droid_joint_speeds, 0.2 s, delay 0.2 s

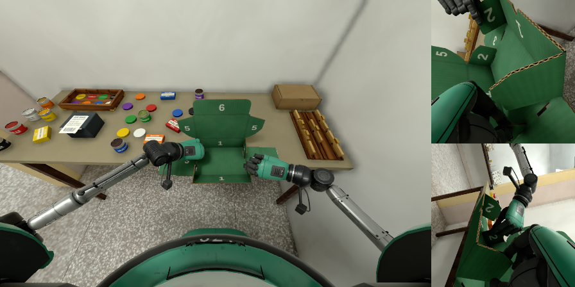R joints -20 42 -7 117 108 -41 -122, 372 -133 849, 64 40 -66, -14 90 41, 11, tips 15 28 124, 15 65 126, 6 44 74, -10 40 66, -22 39 60. L joints 21 45 -47 114 40 -41 -44, 446 81 820, 56 5 -83, -11 99 -1, 0, tips 14 -39 123, 17 -50 125, 6 -45 63, -10 -43 56, -22 -41 50. Torso joints 297. Base. Head 0 49. Camera 107 0 1344, 60 0 -80, 0 -100 0

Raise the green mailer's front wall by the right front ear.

[0.00, 0.00, 0.00, 0.00, 0.00, 0.00, 0.00, 0.99, 0.001, 0.012, 0.000, 0.003, -0.018, 0.000, 0.000, 0.000, 0.000, 0.000, 0.000, 0.000, 0.000, 0.000, 0.000, 0.00, 0.00, 0.00, 0.00, 0.00, 0.00, 0.00, 1.00, 0.000, 0.000, 0.000, 0.000, 0.000, 0.000, 0.000, 0.000, 0.000, 0.000, 0.000, 0.000, 0.000, 0.000, 0.000, 0.000, 0.000, 0.000, 0.00, 0.00, 0.00]
